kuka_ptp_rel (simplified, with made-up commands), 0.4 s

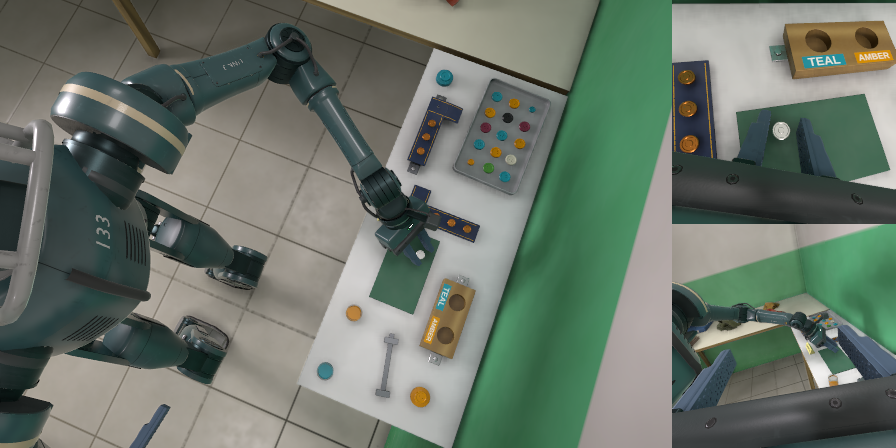R joints 20 24 14 133 -72 85 -22, 337 -130 1173, 13 99 -8, 99 -13 -3, 110. L joints 39 58 -58 97 -130 41 20, 551 283 831, 61 -24 -76, -36 -93 0, 29. Torso joints 408. Base. Camera 448 52 1847, -8 21 -97, 92 38 0

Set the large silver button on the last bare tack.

L: PTP_REL {A1 -0.44, A2 -0.44, A3 -0.15, A4 -0.77, A5 -0.38, A6 -0.69, A7 -0.15}
